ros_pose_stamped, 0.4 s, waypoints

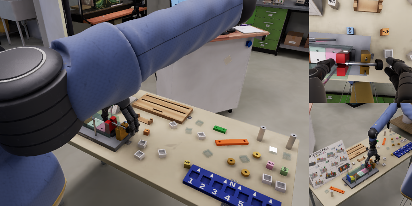R 597 -117 92, 0 0 -100, -24 -97 0, 139, tips 0 -82 176, 15 80 178, -15 80 178. Base. Camera -160 -498 727, 81 24 -53, 29 -96 2
pose: {position: {x: 0.5971, y: -0.1173, z: 0.0915}, orientation: {x: -0.993, y: 0.121, z: 0.000, w: 0.001}}
gripper: {position: 0.1394}
thumb: {thumb_x: 0.0000, thumb_y: -0.0821, thumb_z: 0.1764}
index: {index_x: 0.0152, index_y: 0.0800, index_z: 0.1783}
middle: {middle_x: -0.0152, middle_y: 0.0796, middle_z: 0.1780}
base: {forward: 0.0000, left: 0.0000, turn_left: 0.000}

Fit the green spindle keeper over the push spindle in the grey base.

pose: {position: {x: 0.5969, y: -0.1177, z: 0.1111}, orientation: {x: -0.993, y: 0.121, z: 0.000, w: 0.001}}
gripper: {position: 0.1399}
index: {index_x: 0.0152, index_y: 0.0804, index_z: 0.1782}
middle: {middle_x: -0.0152, middle_y: 0.0801, middle_z: 0.1779}
